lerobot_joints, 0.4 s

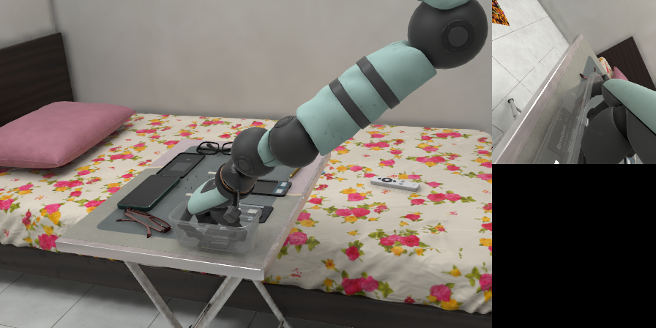R joints -98 -27 90 33 -28 -9, 110 221 13, 33 -9 -94, 27 96 0, 32, tips 16 14 111, 24 78 112, 5 44 66, -12 42 58, -28 40 53. Torso joints 278. Base. Camera -760 -7 521, 91 17 -38, 16 -98 -6
{"j1.pos": -97.6, "j2.pos": -27.2, "j3.pos": 90.3, "j4.pos": 33.2, "j5.pos": -27.9, "j6.pos": -8.8, "grip.pos": 33, "thumb_x.pos": 16.0, "thumb_y.pos": 14.1, "thumb_z.pos": 110.7, "index_x.pos": 23.7, "index_y.pos": 78.3, "index_z.pos": 111.9, "middle_x.pos": 5.0, "middle_y.pos": 43.9, "middle_z.pos": 65.8, "ring_x.pos": -11.7, "ring_y.pos": 42.2, "ring_z.pos": 58.2, "little_x.pos": -27.6, "little_y.pos": 39.7, "little_z.pos": 53.0, "t1.pos": 278.1, "forward.pos": 0.0, "left.pos": 0.0, "turn_left.pos": 0.0}

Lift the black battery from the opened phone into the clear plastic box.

{"j1.pos": -97.7, "j2.pos": -27.3, "j3.pos": 90.4, "j4.pos": 33.3, "j5.pos": -27.9, "j6.pos": -8.8, "grip.pos": 33, "thumb_x.pos": 15.7, "thumb_y.pos": 14.2, "thumb_z.pos": 111.6, "index_x.pos": 23.7, "index_y.pos": 78.4, "index_z.pos": 112.9, "middle_x.pos": 5.0, "middle_y.pos": 43.9, "middle_z.pos": 66.1, "ring_x.pos": -11.6, "ring_y.pos": 42.3, "ring_z.pos": 58.3, "little_x.pos": -27.4, "little_y.pos": 39.8, "little_z.pos": 53.0, "t1.pos": 278.1, "forward.pos": 0.0, "left.pos": 0.0, "turn_left.pos": 0.0}
